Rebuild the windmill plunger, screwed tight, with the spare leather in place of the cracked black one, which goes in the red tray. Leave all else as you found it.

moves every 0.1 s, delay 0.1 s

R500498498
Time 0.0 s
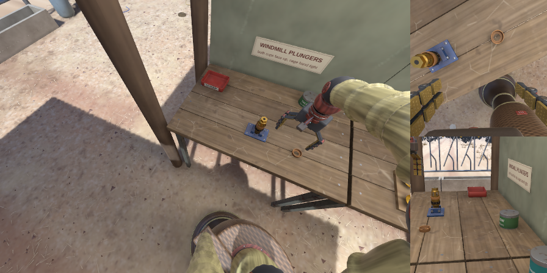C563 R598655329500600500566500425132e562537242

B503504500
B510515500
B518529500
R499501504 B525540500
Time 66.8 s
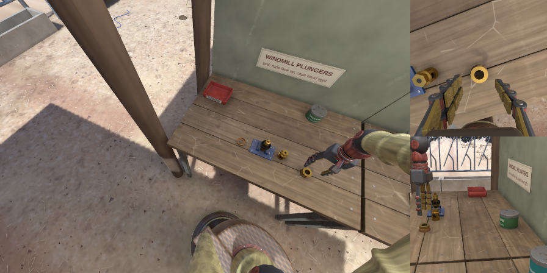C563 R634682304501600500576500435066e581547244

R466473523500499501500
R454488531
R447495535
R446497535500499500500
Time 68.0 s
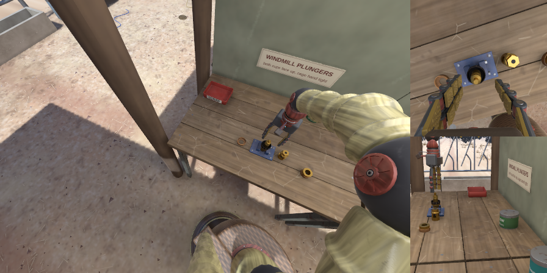C563 R585675337501600500577499437066e561545253

R500535499
R500530498
R500522498
R499512498500500500478
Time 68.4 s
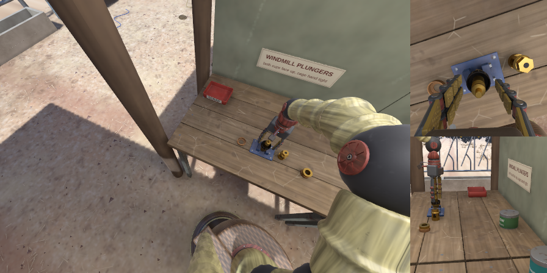C563 R584689337500600500577500437066e562550260

R500504498
R500499499
hold
hold
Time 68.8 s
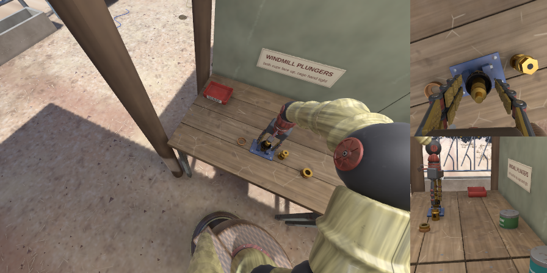C563 R584691337500600500577500437063e563552262

hold
hold
hold
hold
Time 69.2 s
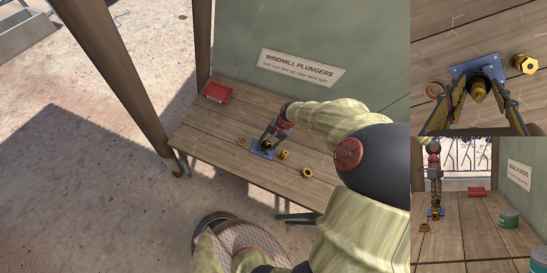C563 R584691337500600500577500437049e563552262

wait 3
R500487499
R500475499
R500461499
R499455501
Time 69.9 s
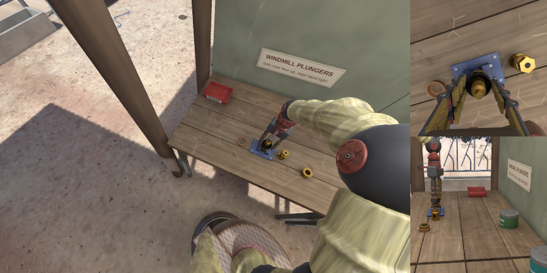C563 R584687337500600499577500437049e562550260

R495460508501499499500
R488472518501497499500
R478488533502496498500
R470496546503495498500
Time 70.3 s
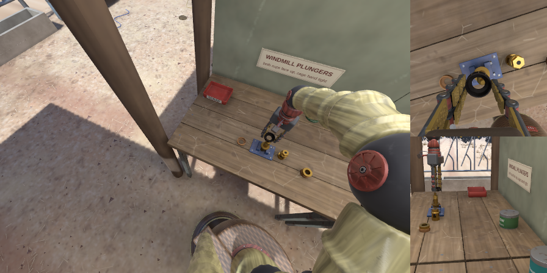C563 R582672341501600501578500438049e560546256

R466501553504494497500
R464501555505493497500
R464500555506492497500
R464500555507491498500
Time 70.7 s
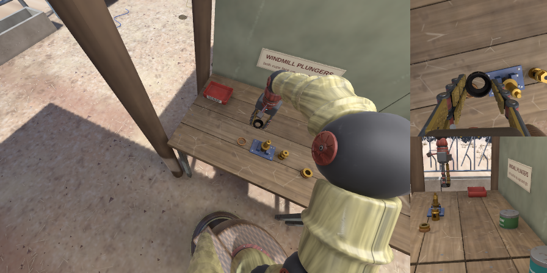C563 R569672361505600505583499444049e554551266

R464500556507491498500
R463500556507491497500
R463500556507491497500
R464500557508490497500
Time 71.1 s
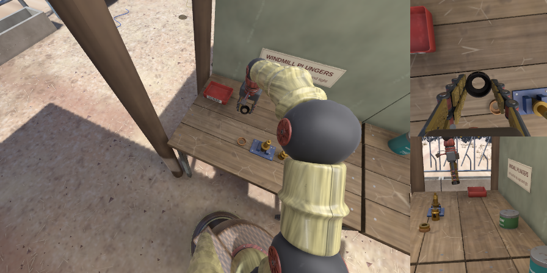C563 R554673384507599513589499455049e547561279

R464501556508490498500
R464500556508491498500
R465501556507492498500
R466503555507492499500
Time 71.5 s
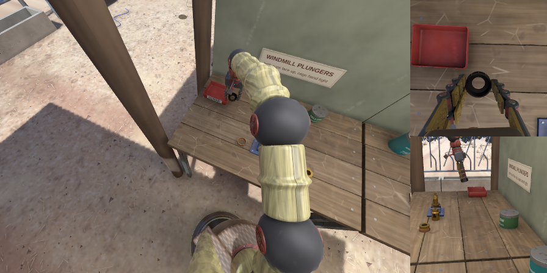C563 R539674407509597522594499467049e540573291

R468513551506493499500
R474523544506494499500
R483538531505495499500
R492545520505496500500
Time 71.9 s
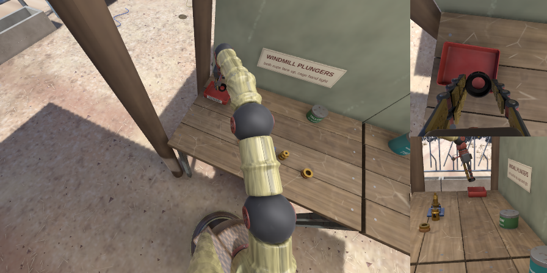C563 R526679427508595529597499476049e534595303

R498544509
R501536504
R502526501
R502518499500500500515
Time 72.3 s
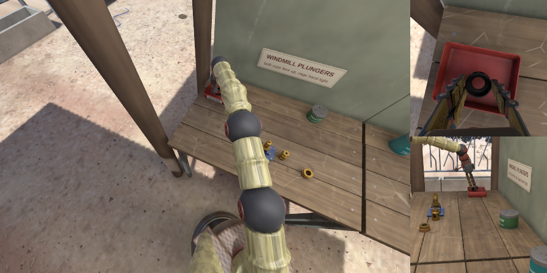C564 R523697434507594533598500479049e532608308

R501508498
hold
hold
hold
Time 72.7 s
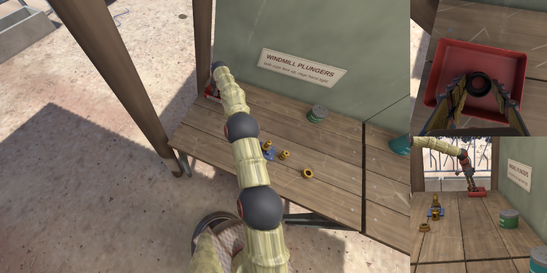C564 R524702434507594533598500479050e533612309

hold
hold
hold
hold
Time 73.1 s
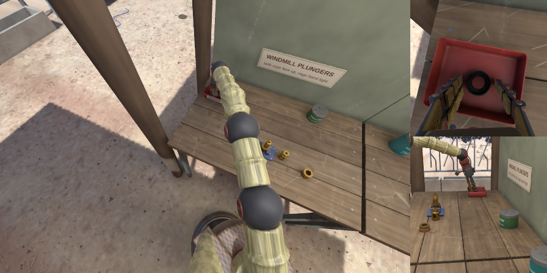C563 R524702434507594533598500479064e533612309

hold
hold
hold
R500498496
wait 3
R500486496
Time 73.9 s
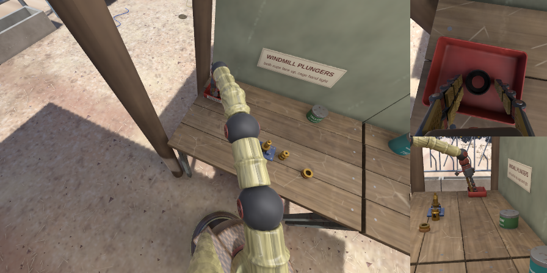C563 R524702434507594533598500479064e533612309

R500473495501499500500
R500455493501500500500
R502448488500501500504
R508446481499502500500
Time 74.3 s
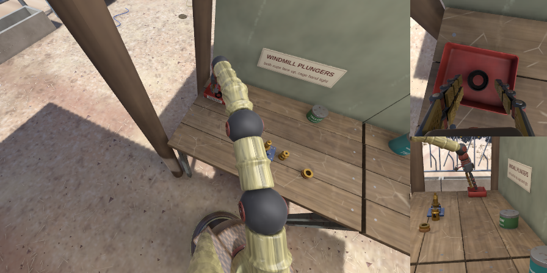C564 R524688432507594534598500479064e533601305

R517452472498502500500
R528467461497503500500
R537481454497504501500
R542493448496505501500
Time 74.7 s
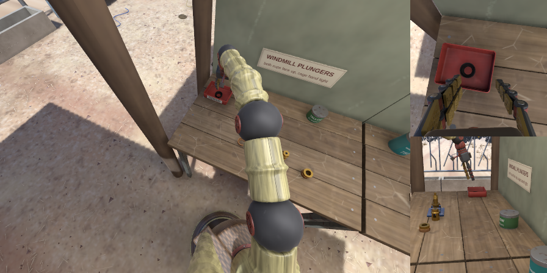C563 R532675421508595532597500476068e536585298

R544496447496505501500
R543497447495505501500
R543497447495505501500
R544497447495506501500
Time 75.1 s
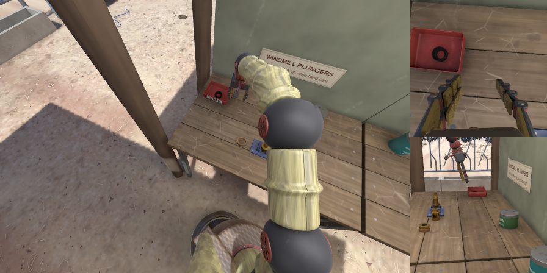C563 R549673401508596527595500469068e544568286

R544498446495507501500
R544497447495507501500
R544497447495506502500
R544497448495506502500
